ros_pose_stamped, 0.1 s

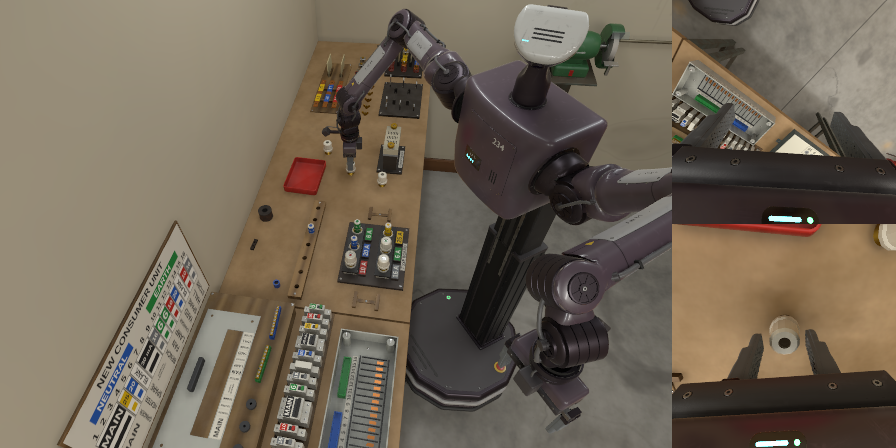R 223 -567 58, 0 0 -100, -48 -88 0, 47. L 403 480 471, 0 0 -100, 0 100 0, 110. Base. Camera 771 594 1249, -24 -59 -77, -90 43 -5
right_pose: {position: {x: 0.2233, y: -0.5665, z: 0.0578}, orientation: {x: -0.969, y: 0.247, z: -0.001, w: 0.002}}
right_gripper: {position: 0.0474}
left_pose: {position: {x: 0.4031, y: 0.4796, z: 0.4709}, orientation: {x: 0.000, y: -1.000, z: 0.001, w: 0.001}}
left_gripper: {position: 0.1100}
base: {forward: 0.0000, left: 0.0000, turn_left: 0.000}

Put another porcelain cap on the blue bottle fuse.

right_pose: {position: {x: 0.2231, y: -0.5670, z: 0.0443}, orientation: {x: -0.969, y: 0.247, z: -0.001, w: 0.002}}
right_gripper: {position: 0.0254}
left_pose: {position: {x: 0.4036, y: 0.4792, z: 0.4709}, orientation: {x: 0.000, y: -1.000, z: 0.001, w: 0.000}}
